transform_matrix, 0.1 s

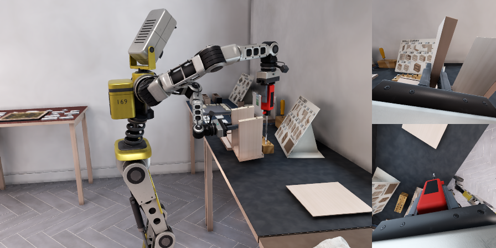R 538 -287 1168, 0 0 -100, -83 -56 0, 42. L 512 -11 985, 99 -7 9, -5 -97 -25, 16. Base. Camera -107 -1569 1432, 21 94 -25, 97 -22 -3
right matrix: 0.557 -0.830 -0.005 0.538 -0.830 -0.557 0.001 -0.287 -0.004 0.003 -1.000 1.168; gripper: 0.042
left matrix: -0.105 -0.049 0.993 0.512 -0.247 -0.966 -0.074 -0.011 0.963 -0.253 0.089 0.985; gripper: 0.016
base: 0.000 0.000 0.000

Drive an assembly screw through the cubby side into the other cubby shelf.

right matrix: 0.557 -0.830 -0.004 0.537 -0.830 -0.557 0.001 -0.286 -0.003 0.002 -1.000 1.169; gripper: 0.032
left matrix: -0.172 0.019 0.985 0.510 -0.367 -0.929 -0.046 -0.012 0.914 -0.370 0.166 1.003; gripper: 0.000
